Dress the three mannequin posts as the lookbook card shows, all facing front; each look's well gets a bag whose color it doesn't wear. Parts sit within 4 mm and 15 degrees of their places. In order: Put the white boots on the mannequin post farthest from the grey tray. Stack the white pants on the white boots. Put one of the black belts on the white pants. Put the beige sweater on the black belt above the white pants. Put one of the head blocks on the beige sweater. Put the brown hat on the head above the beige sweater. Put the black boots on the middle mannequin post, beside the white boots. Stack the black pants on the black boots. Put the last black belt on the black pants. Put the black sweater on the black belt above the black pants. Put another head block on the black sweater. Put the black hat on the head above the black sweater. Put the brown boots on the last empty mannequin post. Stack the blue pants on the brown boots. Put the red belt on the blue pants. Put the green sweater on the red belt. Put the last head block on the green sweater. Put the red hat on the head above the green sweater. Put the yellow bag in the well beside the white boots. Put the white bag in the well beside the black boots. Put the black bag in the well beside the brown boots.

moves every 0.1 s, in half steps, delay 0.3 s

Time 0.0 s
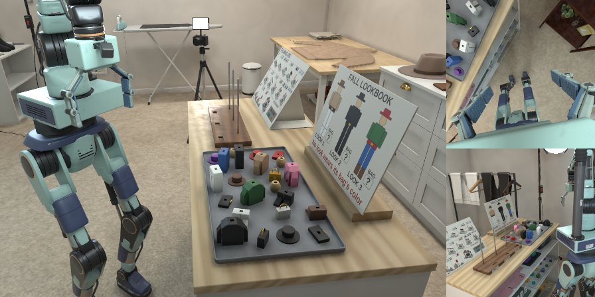C527 R426574442499600500443500418138e383460505

hold
B501499503
B504497512
B508495524
B512493536
B516490547
B519488556
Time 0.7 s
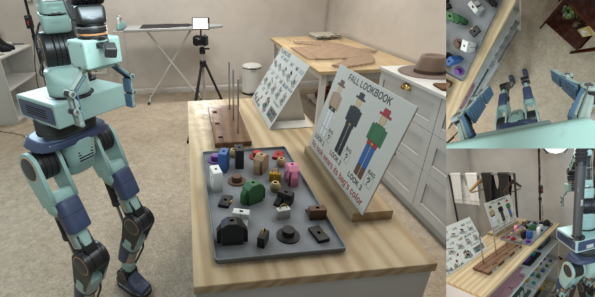C527 R430574443499600500446500416138e385460504

B521487564
B523486571
B525485575
B526484578
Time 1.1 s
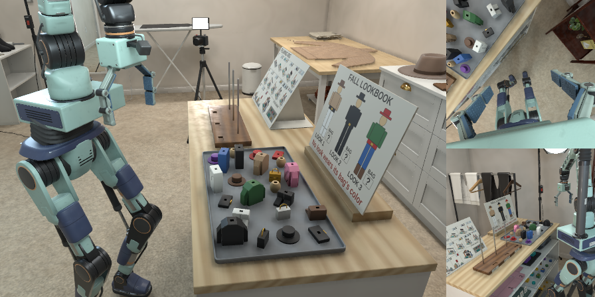C527 R444574445499600500458500409138e390460500

B526485577
B525485575
B524486570
B522487566
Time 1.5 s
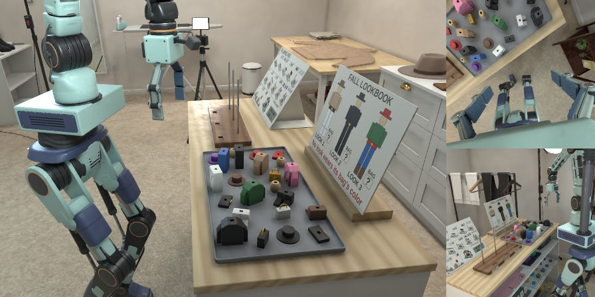C527 R467574454499600500479500402138e401460496

B519489557
B516490550
B512492538
B509494527
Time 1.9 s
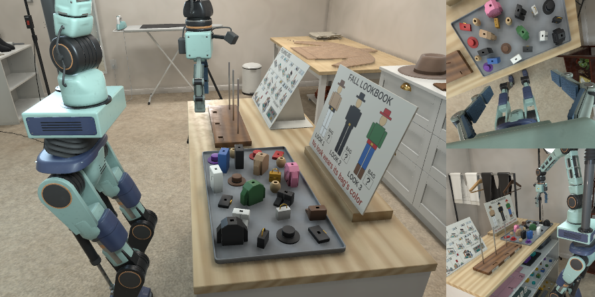C527 R487574468499600500502500400138e416460494

B505496515
hold
hold
hold
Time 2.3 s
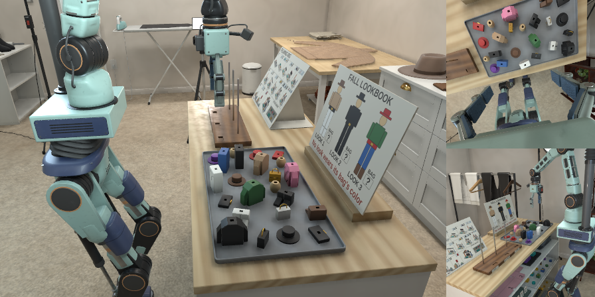C527 R494574474499600500511500401138e420460494

hold
hold
R503508491501492497460
R506520479501484496460
R511536463501474491460
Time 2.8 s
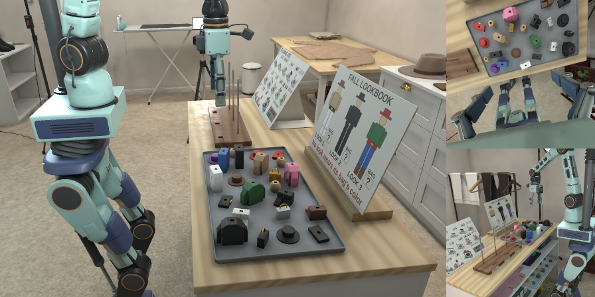C527 R494574474499600500511500401138e420460493

R517550450504464486460
R520562434505454484460
R521574425507444483460
R523578423509442482470
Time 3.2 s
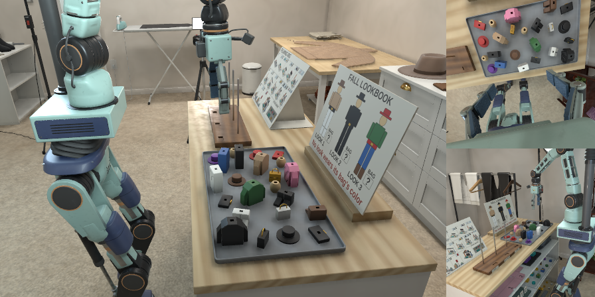C527 R495578470503600501523500403116e422461492

R523578423511442482500
R525578422513442483500
R524580420516440484500
R523582423516442486500
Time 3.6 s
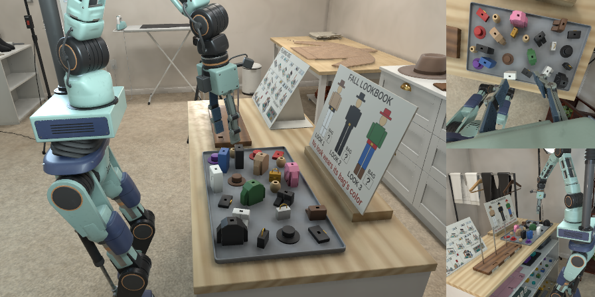C527 R500594455512599510558501419059e432466478

R520582428515444489500
R516576442514454491500
R513566456511466494500
R508548472505478496500
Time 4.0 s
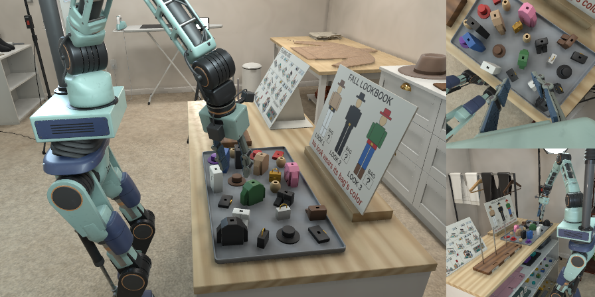C527 R504611438515595529587501451058e441483452

R505534484501488497500
R503516495
R500504500500500500500
hold
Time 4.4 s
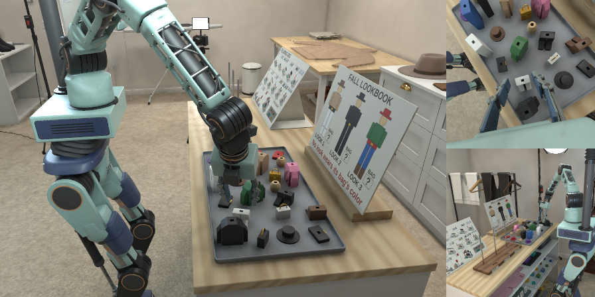C527 R507626428508591541598501478058e446505436

hold
R500512500
R499524503502500499500
R499534503
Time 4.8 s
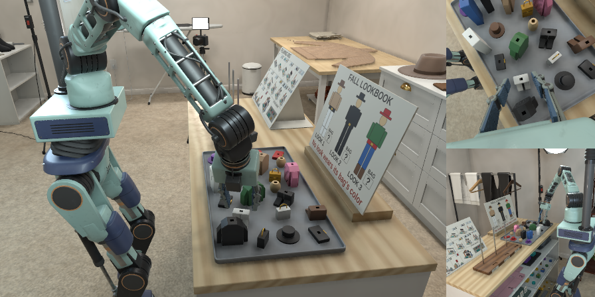C527 R507627427508591541598501479058e447506435

R500538500
R500532500
R500524500498500501477
R500512500
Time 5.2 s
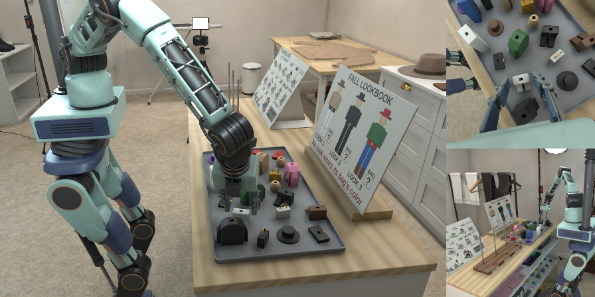C527 R507633428508590542598501479058e448510434

R500504500500500500500
hold
hold
hold
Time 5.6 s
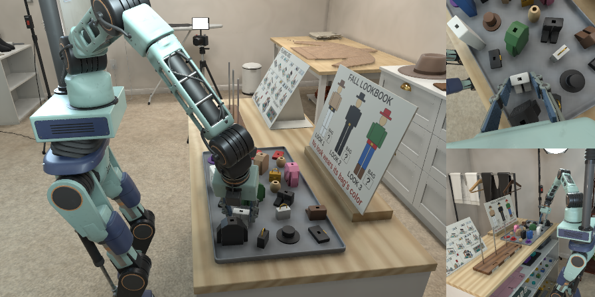C527 R507637428508591542598501479043e449513433

R500498500
R500484500
R501468502
R500448506500502500500
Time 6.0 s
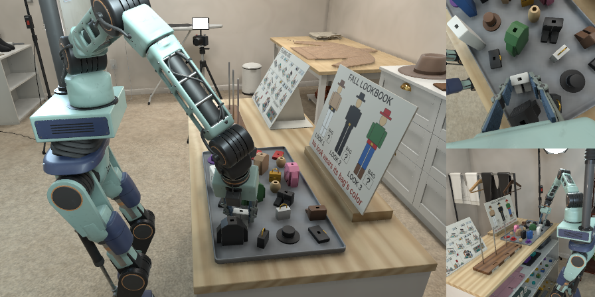C527 R507637428508590542598501479043e449512433

R499434517500504500500
R499434542500508500500
R498438570500512500500
R498444594501514502500
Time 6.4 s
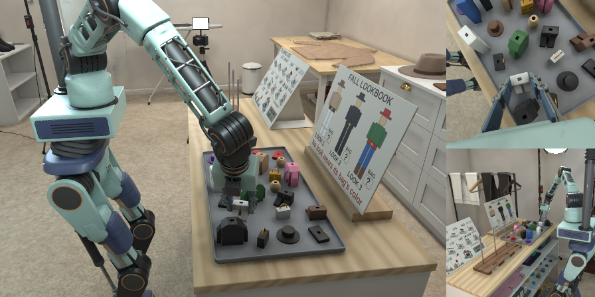C527 R507627429509591541597501477043e446504436

R498444608503518501500
R498448613503520501500
R496448615502520499500
R497450617500518500500
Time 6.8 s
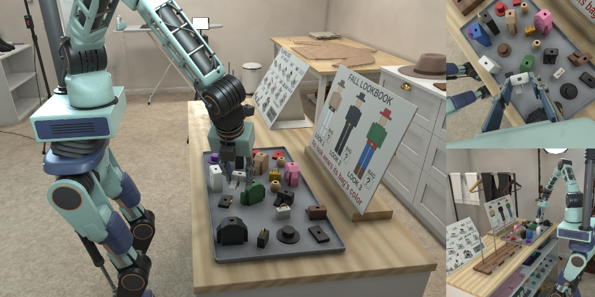C527 R507614448514591540594501466043e441488447

R497450617501520502500
R496452615503520501500
R496452613502520499500
R496452613502518499500
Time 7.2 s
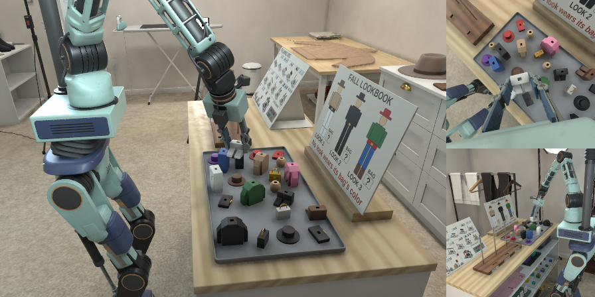C527 R506604470519591537589500454043e437477458

R497452617503518501500
R498452614503520501500
R498452613500520500500
R496452615500520500500
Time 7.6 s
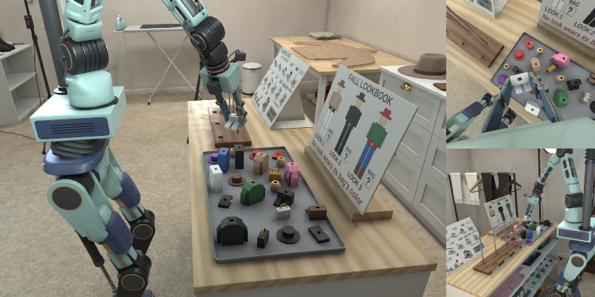C527 R506593498525591534580500439043e428465479

R497452617502520499500
R496452613503520501500
R496452613503520501500
R498452614502520499500
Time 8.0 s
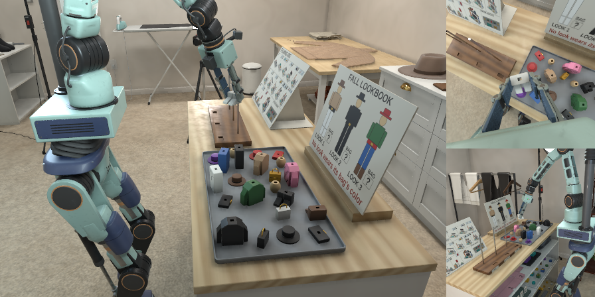C527 R505584520529591529571500429043e421460491

R498454614502522499500
R497466617503522501500
R496478620503522501500
R496490621502522499500
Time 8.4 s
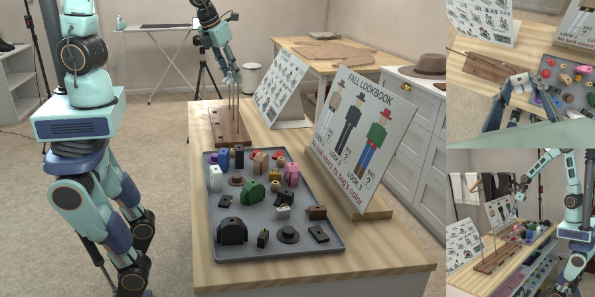C527 R504573545534591524559500420043e414458501

R496494626502524499500
R497498623502524499500
R496496626502522499500
R495496624502522499500
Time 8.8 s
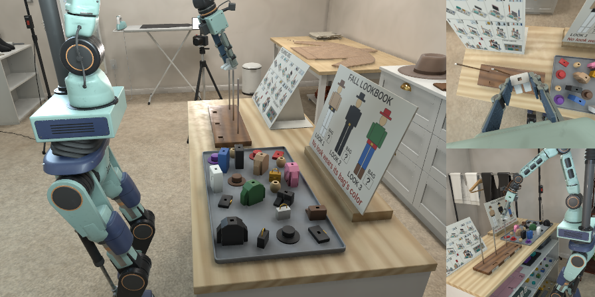C527 R504569571537591518545500411043e419460507

R496496626502522499500
R496502626502522499500
R496506620500522500500
R494512609502520499500
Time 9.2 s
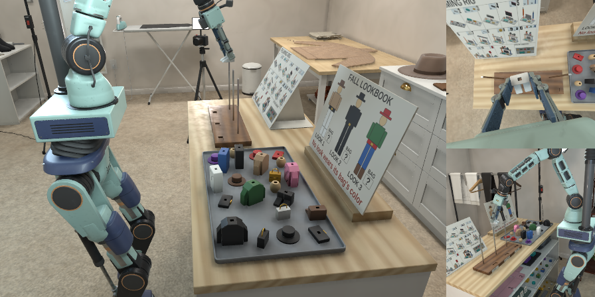C527 R503568598540591512529500404043e429465521

R497520592501516497500
R498526564502510499500
R501526534502506499500
R502516512
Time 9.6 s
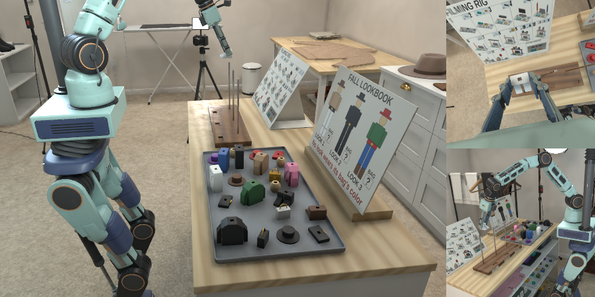C527 R502570623541591505514499401043e436477542

hold
hold
hold
R502504499
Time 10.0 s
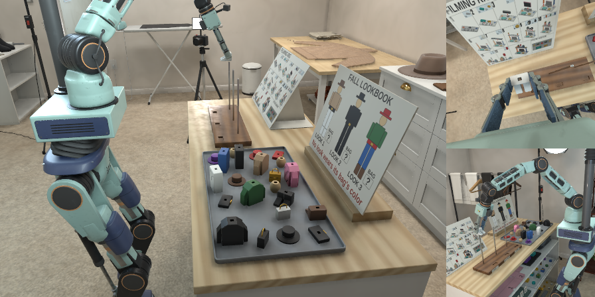C527 R502574629542591504510499400043e438484550

R504508499499498498500
R504508499
R502506499
R500506500
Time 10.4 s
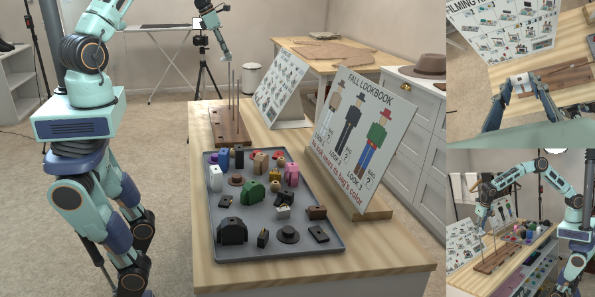C527 R502575629542591504510499400043e438484550

R500512500
R500520500
R500530500
R500546500
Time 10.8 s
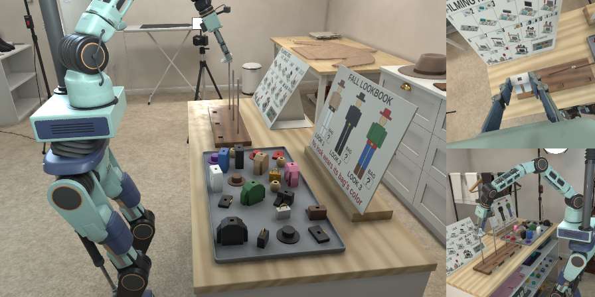C527 R503577629542591504511499401043e438485551

R500564500
R500582500
R500588500
R500592500
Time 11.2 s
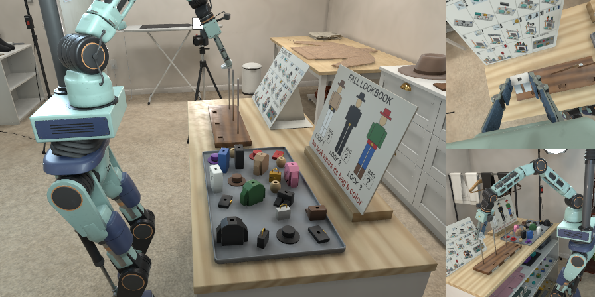C527 R503585629542591504511499401043e439487552

R500592500e515540527
R500592500e515544527
R500590500e511544528
R500584500e507544527
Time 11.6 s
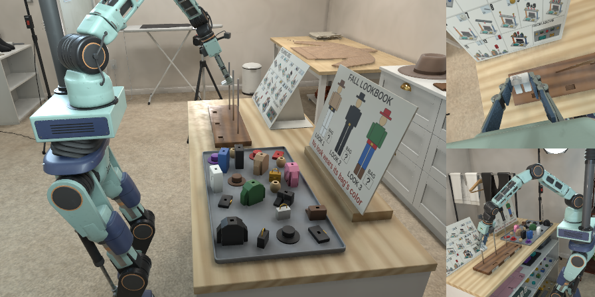C527 R503604629542591504511499401043e441493558

R500576500e504542524
R500558500e504534518
R500540500e503524514
R500524500e501514508
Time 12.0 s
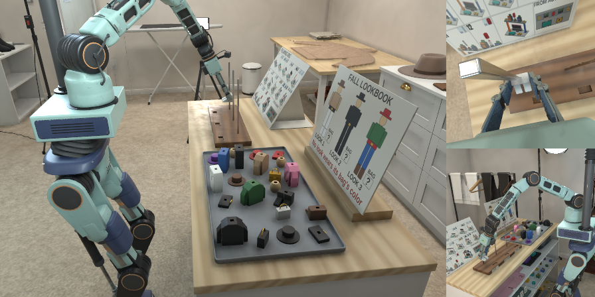C527 R503624629542591504511499401043e444503564

R500516500500500500512e502510506
R500508500e501504502
Re500502500
hold
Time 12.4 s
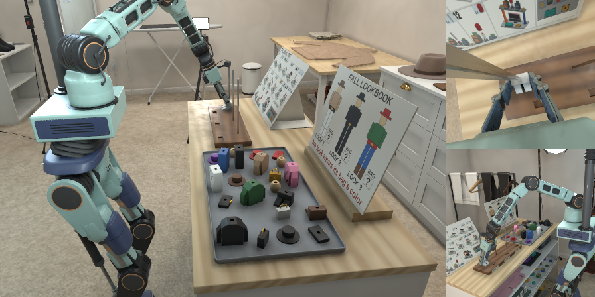C527 R503632629542591504511499401043e444509567

hold
hold
hold
R500482500
R500462500
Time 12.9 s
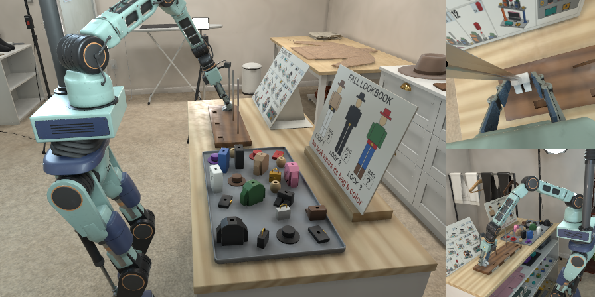C527 R503632629542591504511499401055e444510568

R500434500
R499412498
R499390496
R500376494500498500486
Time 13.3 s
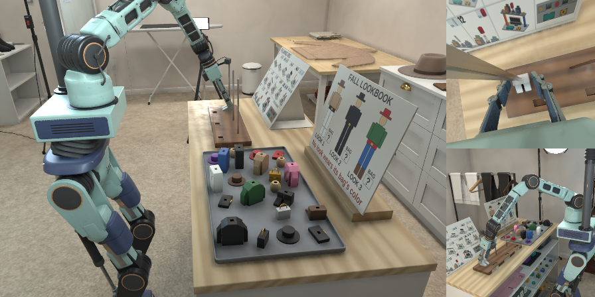C527 R503625629542591504511499401055e444505565

R499374492
R501372489498498501500e492444450
R501376489498498501500
R500388487501496502500
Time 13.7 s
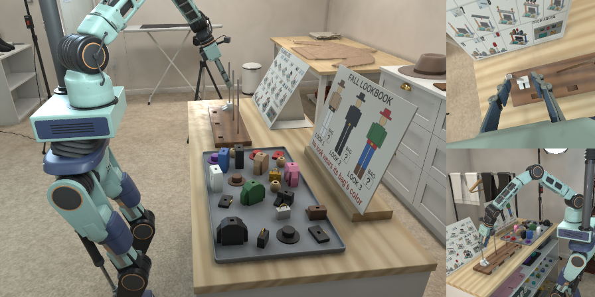C527 R503599628542590505512500401044e440491556

R499410479499492503500
R498440463499490503500
R498470437499482503500
R495488409499472503500
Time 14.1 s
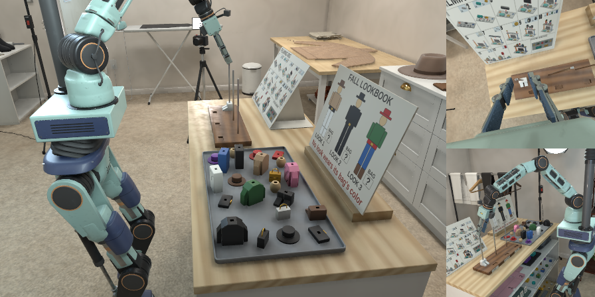C527 R502577625542591506515500401041e439483548

R494500386497466505500
R493504378498462507500
R492508374496460508500
R491508372496460506500
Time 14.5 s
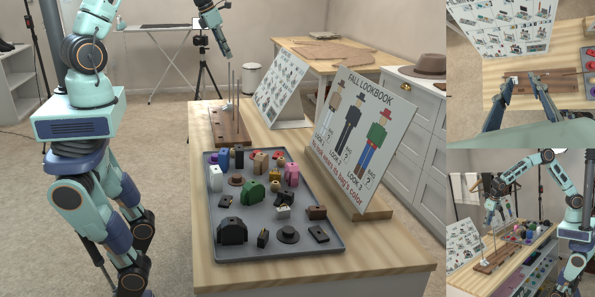C527 R501571610538592512531499405041e435472534

R491508372496460506500
R493508372494462506500
R494514375494462506500
R493520378494460506500
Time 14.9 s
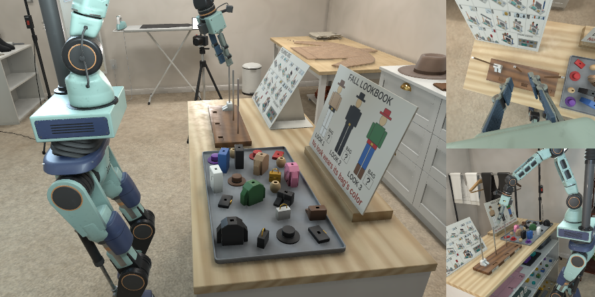C527 R499572578528593521561500420041e426462509

R492534376495460504500
R494544380495462504500e508504455
R494550382493464504500
R494550380492464503500
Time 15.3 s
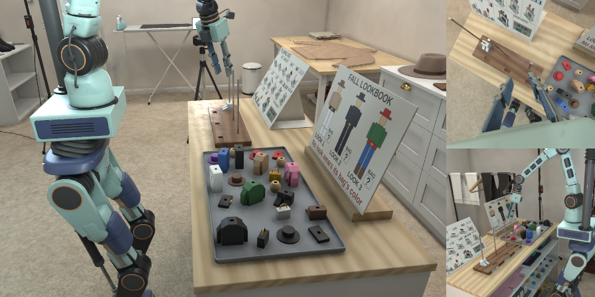C527 R497577552518595525581500441041e421460499

R490550383492462503500
R492548382492462503500
R494550380494464502500
R492550380494464500500
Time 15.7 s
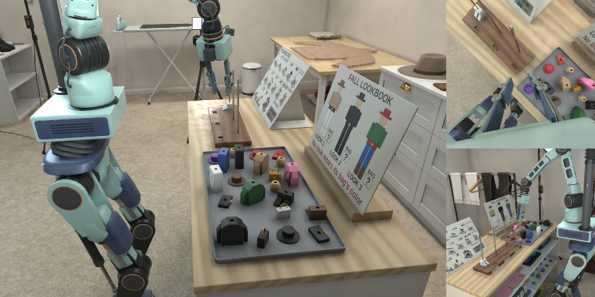C527 R496586529510596526592500462041e424461491

R492550380492464501500
R494550382492464501500
R495552384493464498500
R494552386493466498500
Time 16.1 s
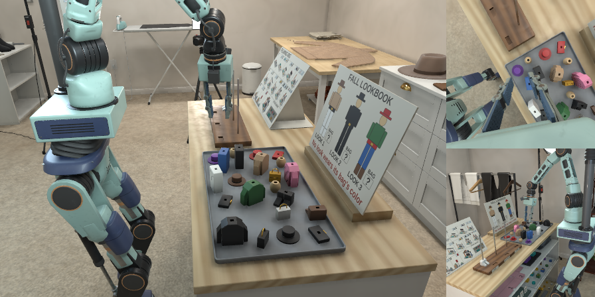C527 R493599500501597523600501492041e432468474

R494552401493470498500
R495554417493474498500
R497546442494482500500
R500534468496490499500
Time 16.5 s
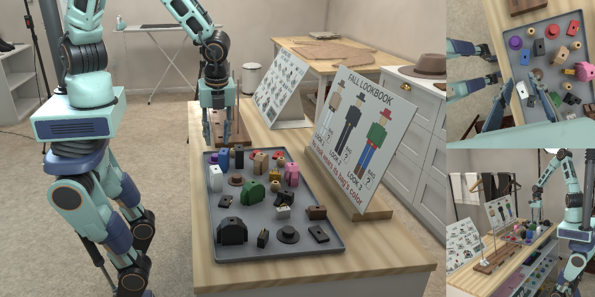C527 R492610476496598520598500518041e436475460

R501518489497496499500
R499506498
hold
hold
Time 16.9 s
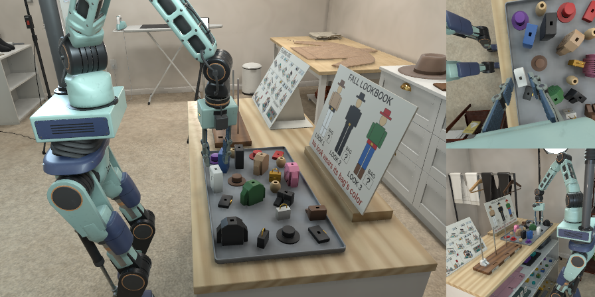C527 R492618468495598518596500527041e439480455

R498514501
R498528501
R498534501
R500528500501502502478
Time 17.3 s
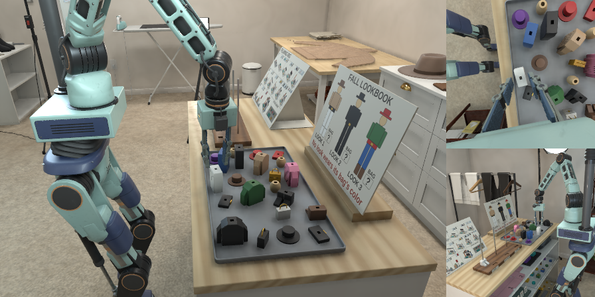C527 R491618468495598517596500527041e439481455

R500516500
hold
hold
R500500500
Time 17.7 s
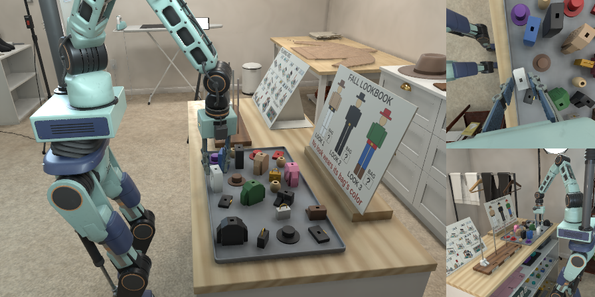C527 R491624468494598518596501526036e443484453

hold
R500498500499500498491
R500486500
R501468502500500500500
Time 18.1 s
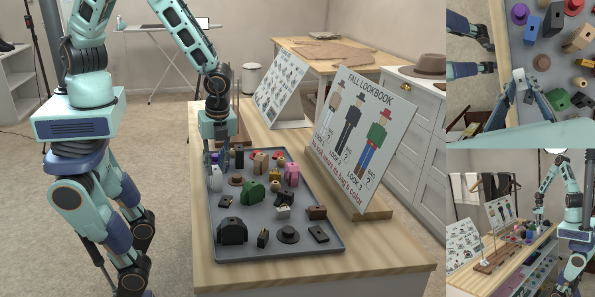C527 R491625468494598517596501526027e443485453

R500446506
R503428516
R503424539
R505428564500502500500
